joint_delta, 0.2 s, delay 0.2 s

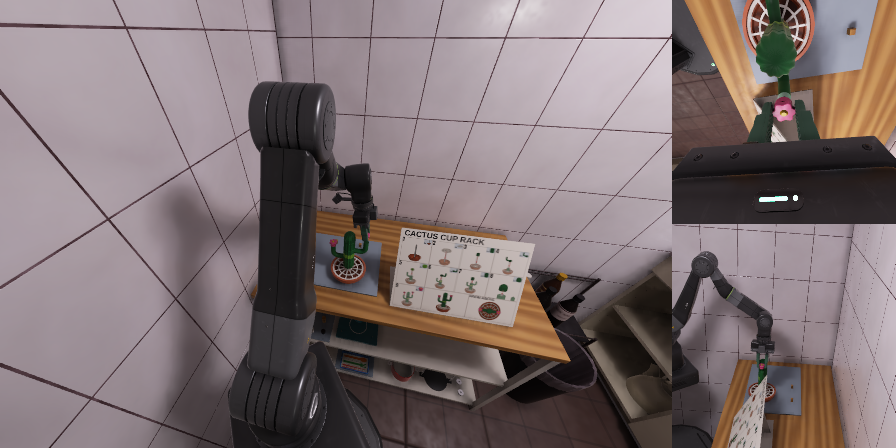R joints 40 37 86 -12 58 -81, 378 -399 999, -12 -13 -98, 73 -68 0, 26. Torso joints 491. Camera -93 -40 1542, 68 -35 -65, -45 -89 0

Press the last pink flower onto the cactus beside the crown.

R505511507496481501474
